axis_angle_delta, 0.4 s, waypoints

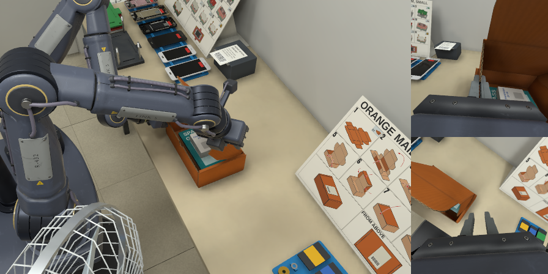R 507 -208 224, 45 15 -88, 61 -77 18, 24. L 495 57 110, 95 4 -29, 5 -100 2, 3. Base. Camera 149 -735 977, 31 57 -76, 90 -44 3

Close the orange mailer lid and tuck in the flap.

right position: 4.0 1.5 2.1; rotation: -0.38 0.34 0.86 28.8; gripper: 4.6
left position: 0.1 0.0 0.0; gripper: 0.4
base: 0.0 0.0 0.0
